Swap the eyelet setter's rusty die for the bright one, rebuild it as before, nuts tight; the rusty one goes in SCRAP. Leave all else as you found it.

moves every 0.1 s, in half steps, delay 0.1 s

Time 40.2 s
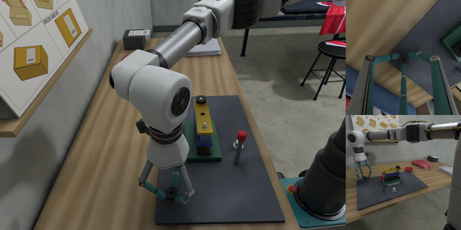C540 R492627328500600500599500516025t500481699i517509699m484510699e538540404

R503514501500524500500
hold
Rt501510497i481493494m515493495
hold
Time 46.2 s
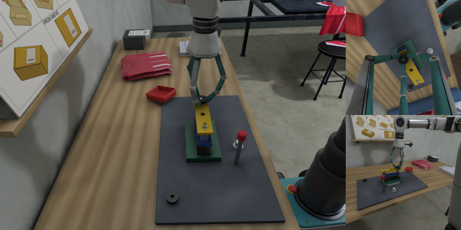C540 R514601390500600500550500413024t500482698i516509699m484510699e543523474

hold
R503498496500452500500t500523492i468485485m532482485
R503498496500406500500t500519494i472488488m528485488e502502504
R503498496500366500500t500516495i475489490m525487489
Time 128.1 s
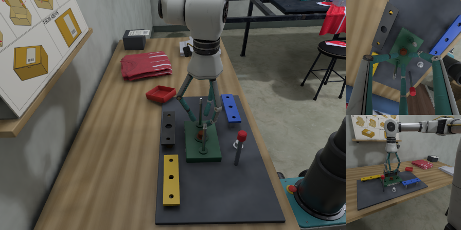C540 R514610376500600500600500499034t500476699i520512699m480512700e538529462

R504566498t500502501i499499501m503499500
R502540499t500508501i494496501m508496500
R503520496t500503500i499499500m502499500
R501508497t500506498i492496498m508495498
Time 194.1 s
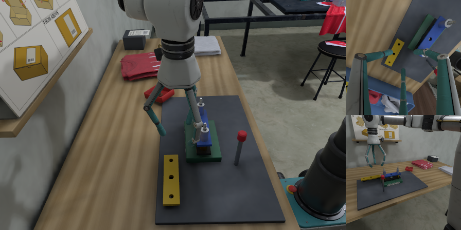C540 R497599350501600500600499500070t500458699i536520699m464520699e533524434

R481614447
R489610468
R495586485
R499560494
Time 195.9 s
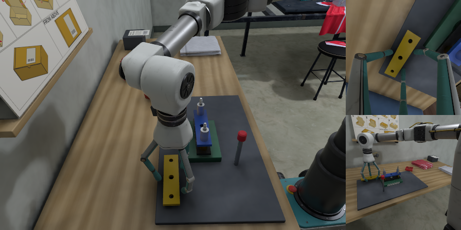C540 R494628341500600500600500500070t500458699i536520699m464520699e534540420

Rt500508500i493496500m507496500
Rt500511500i490494500m510494500
Rt500506500i496498500m504498500
Ri496498499m504498499
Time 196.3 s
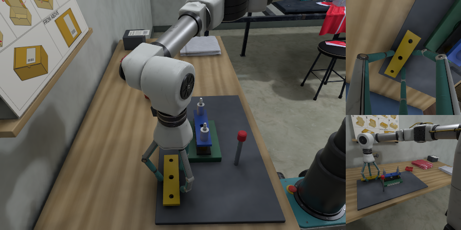C540 R494628341500600500600500500055t500466699i529517699m471517699e534540420

Rt500506499i492495498m508494498
Rt500508498i490493497m509493497
Rt500512498i491492498m510492498
Rt500513497m507493498
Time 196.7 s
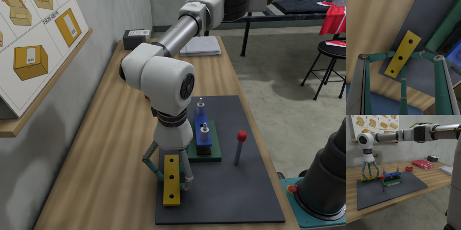C540 R494628341500600500600500500046t500467699i523515698m477515698e534540420

Rt500512498i495492499m505493499
Rt500511498i496491499m503492499
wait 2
R504474498i497491498m502491499
R504448500
R506412504e496448511
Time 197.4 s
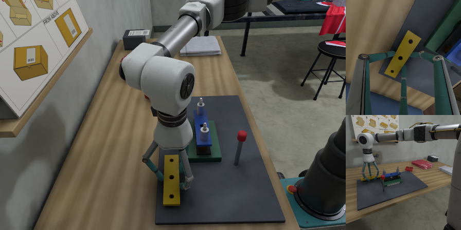C540 R494627341500600500600500500045t500466699i522515699m478515699e534540420

R510386511i498490499
R517370523
R527370538
R542384560i498491498m501491498
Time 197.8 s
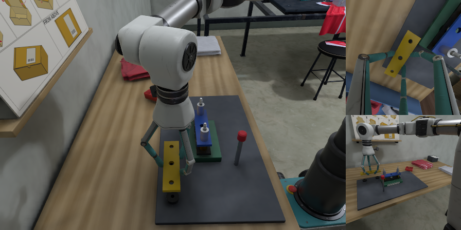C540 R495612343499600500600501500045t500466699i523514699m477514699e533531423

R555406583
R568438601
R575464613
R577484616501502497500
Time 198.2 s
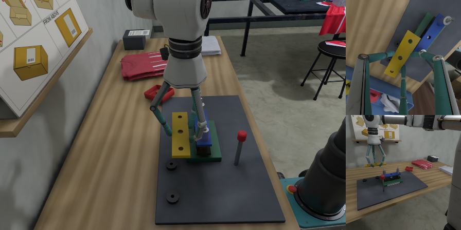C540 R502596354499600499600501500045t500466699i523514699m477513698e534522438

R575494611
R562504588
R544512561
R527516534
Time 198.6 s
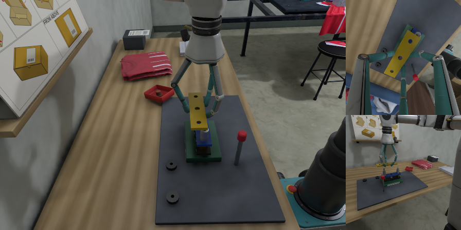C540 R513595372499600499600501500045t500466699i523514699m477513698e537521458

R513514514
hold
hold
hold
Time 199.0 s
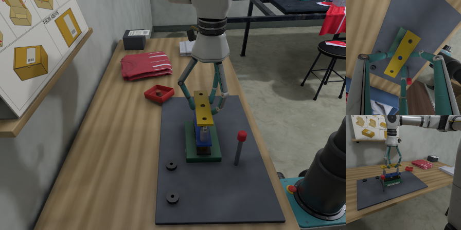C540 R517597376500600500600500500045t500466699i523514699m477513698e538522462

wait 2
R504500498
R504502500
R504506500
R504508498
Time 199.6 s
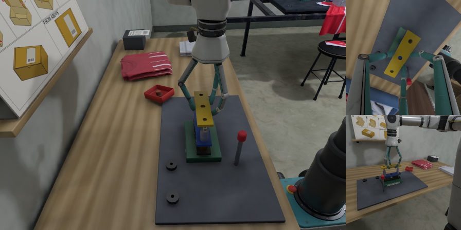C540 R517598376500600500600500500045t500466699i523514699m477513698e538522462

R504512498
R503512496
R502512499
R501510497
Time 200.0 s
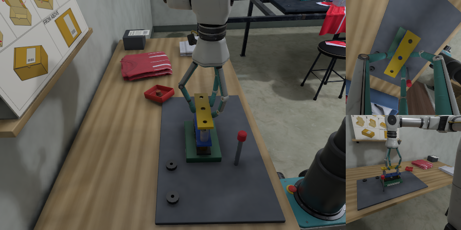C540 R517600376500600500600500500045t500466699i523514699m477513698e538523463

R502512499
R501512497t500513497i499491499m501493499
R504512498
R504512498
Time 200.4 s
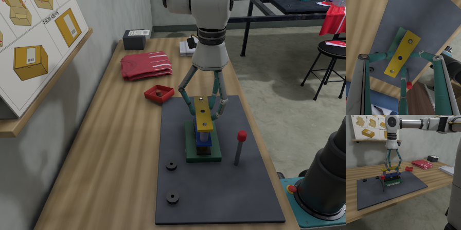C540 R517602377500600500600500500046t500466699i523514699m477514698e538524463

R504512498
R502510499
hold
hold
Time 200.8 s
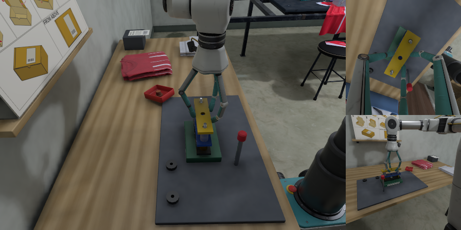C540 R517605377500600500600500500046t500466699i523514699m477514698e538526463

hold
R502500499t500510498i499494499m501494500
Rt500503500i500498500m500498500
Rt500499500i501500500m499500500
R503494496t500499500i502500500m499501500
R503476496t500499500i502501500m498501500
R499456494t500498500i503501500m497501500
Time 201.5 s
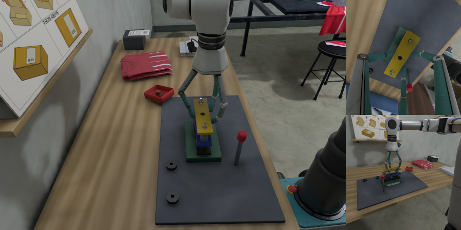C540 R517605377500600500600500500049t500463699i524515699m476515699e538526463

R487442468t500495500i507503500m493503500
R472442440t500503500i498498501m501498501
R456458408t500510500
R445476389t500512500i496498500m504498500
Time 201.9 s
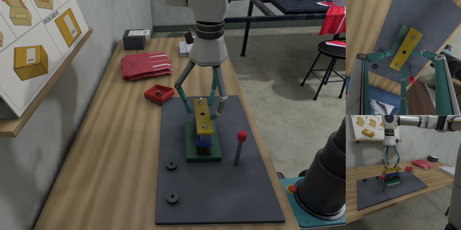C540 R514597372500600500600500499052t500463699i527515700m473515699e537523459

R443490379t500502500i496498499m504498499
R441498375t500505499i490495498m510494498
R442508377t500502500i499499500m501499500
R441520380t500507499i496497499m504498499
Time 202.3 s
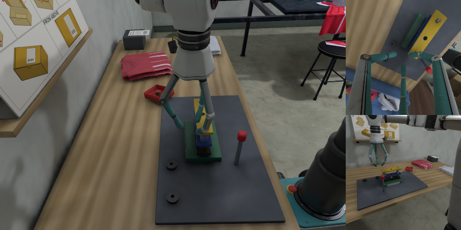C540 R505595353501600500600499500033t500473699i518511699m482510698e534522439

R444542387t500500501i505502501m496503501
R449564398
R461590417m496502501
R470608437i501501500
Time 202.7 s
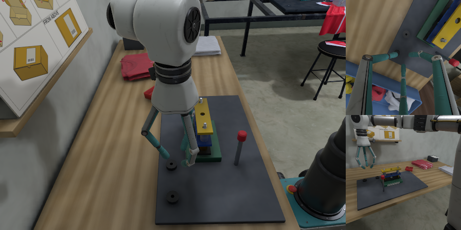C540 R496602335501600500600499500038t500474700i522512699m478513699e534526417

R481610460
R490600478
R498576490499502503500
R500552496
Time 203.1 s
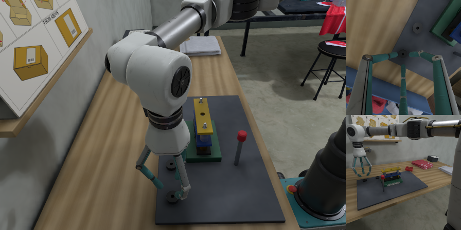C540 R492621329501600500600499499039t500474700i522513699m477513699e537537405

hold
hold
R502502499
hold
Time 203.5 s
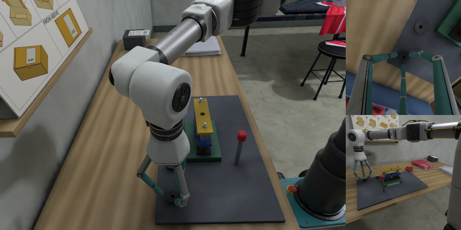C540 R492624328500600500600500499039t500474700i522513699m477513699e537539405

hold
hold
R505510497
R505520497
R505528497
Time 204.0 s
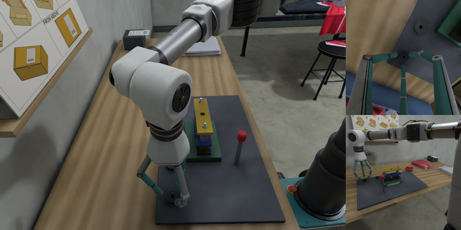C540 R492625328500600500600500499039t500474700i522513699m477513699e537539405

R504526498t500504499i498499500m502499500
R504520498t500506499i493496500m507496500
Ri491495500m509495500
Rt500504500i496498500m504498500
